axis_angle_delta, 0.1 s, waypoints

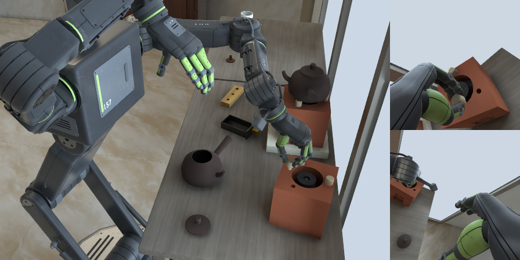R 353 -80 503, 0 0 -100, 100 0 0, 96, tips 15 -12 123, 21 106 124, 4 106 125, -13 107 122, -28 104 102. L 579 92 214, -1 2 -100, -99 -16 0, 13, tips 15 -32 124, 24 -59 125, 6 -62 125, -10 -43 56, -22 -42 51. Base. Camera 729 -787 984, -35 71 -62, 90 44 0

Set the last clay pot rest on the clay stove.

right position: 0.0 -0.1 0.0
left position: 2.1 -2.9 -1.5; rotation: -0.16 -0.51 -0.85 1.2; gripper: 0.0; thumb: 0.1 -1.5 -0.5; index: -0.2 0.7 -0.2; middle: 0.0 0.8 -0.3; ring: 0.0 0.0 0.0; little: 0.0 0.0 0.0
base: 0.0 0.0 0.0
